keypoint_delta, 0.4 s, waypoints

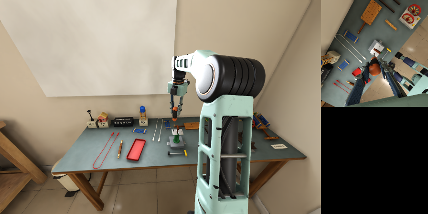R 94 366 564, 0 100 1, 81 0 -59, 32. Base. Camera 665, 0 51 86, 100 0 0

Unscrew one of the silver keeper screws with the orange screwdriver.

R500504499525500466479500538 B500500500
